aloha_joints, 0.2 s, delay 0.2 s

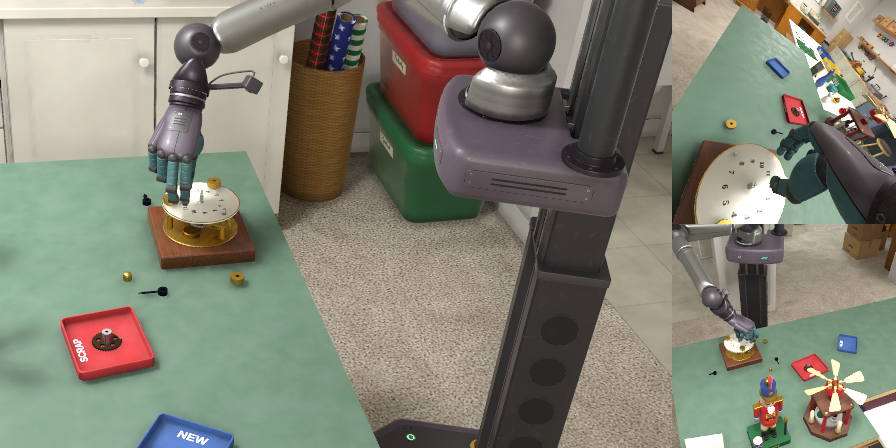R joints 50 90 70 85 129 -52 109, 549 28 118, 1 -1 -100, 5 100 0, 30, tips 15 24 125, 24 69 125, 7 70 125, -10 41 65, -21 39 60. Torso joints 846. Base. Camera 260 1416 977, 2 -84 -54, -99 -9 11
[0.881, 1.563, 1.226, 1.486, 2.252, -0.909, 1.896, 0.31, 0.015, 0.024, 0.125, 0.024, 0.069, 0.125, 0.007, 0.070, 0.125, -0.010, 0.041, 0.065, -0.021, 0.039, 0.060, 0.846, 0.000, 0.000, 0.000]

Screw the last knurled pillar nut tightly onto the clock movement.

[0.662, 1.613, 1.275, 1.285, 2.256, -1.428, 1.276, 0.31, 0.015, 0.024, 0.125, 0.024, 0.069, 0.125, 0.007, 0.069, 0.125, -0.010, 0.041, 0.066, -0.022, 0.039, 0.059, 0.846, 0.000, 0.000, 0.000]
